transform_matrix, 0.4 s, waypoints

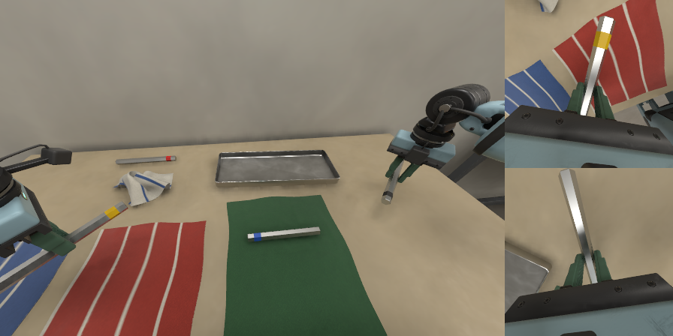R 547 -414 940, 0 0 -100, -66 -75 -1, 21. L 333 335 991, 0 0 -100, -59 -80 0, 21. Base. Head 0 43. Camera 207 0 1287, 73 0 -68, 0 -100 0
right matrix: 0.754 -0.656 0.004 0.547 -0.656 -0.754 0.004 -0.414 0.000 -0.006 -1.000 0.940; gripper: 0.021
left matrix: 0.804 -0.595 0.000 0.333 -0.595 -0.804 0.000 0.335 0.000 0.000 -1.000 0.991; gripper: 0.021
base: 0.000 0.000 0.000
head: -0.001 0.752

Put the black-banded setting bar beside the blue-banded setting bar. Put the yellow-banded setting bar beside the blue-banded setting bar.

right matrix: 0.679 -0.734 0.005 0.542 -0.734 -0.679 0.003 -0.413 0.001 -0.006 -1.000 0.940; gripper: 0.000
left matrix: 0.663 -0.748 0.000 0.349 -0.748 -0.663 0.000 0.281 0.000 0.000 -1.000 0.983; gripper: 0.000
head: -0.001 0.755
